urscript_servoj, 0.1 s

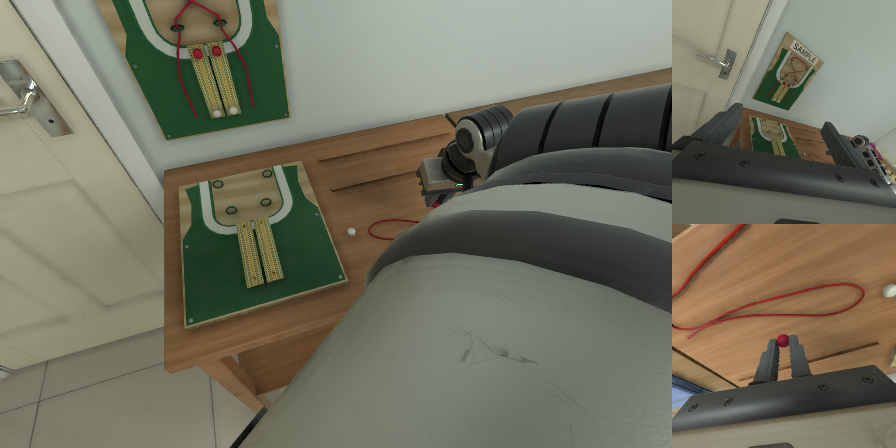R joints -32 20 50 122 34 -93 16, 200 -518 869, 20 -21 -96, 68 73 -1, 16. L joints 5 39 -6 138 -104 43 0, 398 93 1147, 55 -83 -7, -78 -54 32, 110. Torso joints 476. Base. Head -52 52. Camera 87 -59 1342, 38 -48 -79, -78 -62 0
servoj([-0.5646, 0.3554, 0.8709, 2.1315, 0.5894, -1.6154, 0.2722]) # right
rq_move(219) # right
servoj([0.0957, 0.6831, -0.0969, 2.4076, -1.8095, 0.7570, -0.0030]) # left
rq_move(0) # left
set_torso([0.476])
set_base([0.000, 0.000, 0.0000])
set_head([-0.9025, 0.9072])

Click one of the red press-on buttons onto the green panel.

servoj([-0.4537, 0.4265, 0.7323, 2.0974, 0.5543, -1.6408, 0.3079]) # right
rq_move(254) # right
servoj([0.0953, 0.6834, -0.0965, 2.4074, -1.8082, 0.7565, -0.0043]) # left
set_base([0.000, 0.000, -0.0002])
set_head([-0.9007, 0.9062])
